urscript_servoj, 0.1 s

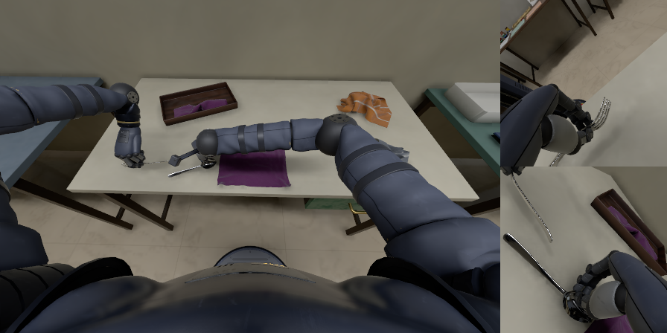R joints 75 -1 -99 85 42 -62 67, 493 177 866, 0 0 -100, 83 55 0, 0, tips 15 43 123, 24 54 125, 6 55 125, -10 42 56, -22 41 51. L joints 100 49 -127 77 -67 99 13, 463 404 902, 0 0 -100, 99 -15 0, 0, tips 14 -39 124, 23 -51 125, 5 -53 125, -10 -43 56, -22 -42 51. Torso joints 704. Base. Head 0 57. Camera 120 1 1402, 54 0 -84, 0 -100 0
servoj([1.3104, -0.0229, -1.7249, 1.4868, 0.7247, -1.0857, 1.1640]) # right
rq_move(255) # right
set_thumb([0.015, 0.043, 0.123]) # right
set_index([0.024, 0.054, 0.125]) # right
set_middle([0.006, 0.055, 0.125]) # right
set_ring([-0.010, 0.042, 0.056]) # right
set_little([-0.022, 0.041, 0.051]) # right
servoj([1.7494, 0.8499, -2.2219, 1.3461, -1.1683, 1.7300, 0.2265]) # left
rq_move(255) # left
set_thumb([0.014, -0.039, 0.124]) # left
set_index([0.023, -0.051, 0.125]) # left
set_middle([0.005, -0.053, 0.125]) # left
set_ring([-0.010, -0.043, 0.056]) # left
set_little([-0.022, -0.042, 0.051]) # left
set_torso([0.704])
set_base([0.000, 0.000, 0.0000])
set_head([-0.0004, 1.0006])

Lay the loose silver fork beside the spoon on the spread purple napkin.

servoj([1.3237, -0.0077, -1.7135, 1.5095, 0.7362, -1.0974, 1.1596]) # right
set_thumb([0.017, 0.056, 0.118]) # right
set_index([0.022, 0.048, 0.123]) # right
set_middle([0.005, 0.048, 0.122]) # right
set_ring([-0.010, 0.044, 0.056]) # right
set_little([-0.021, 0.040, 0.052]) # right
set_thumb([0.016, -0.057, 0.117]) # left
set_index([0.020, -0.040, 0.121]) # left
set_middle([0.005, -0.045, 0.121]) # left
set_base([0.000, 0.000, -0.0001])
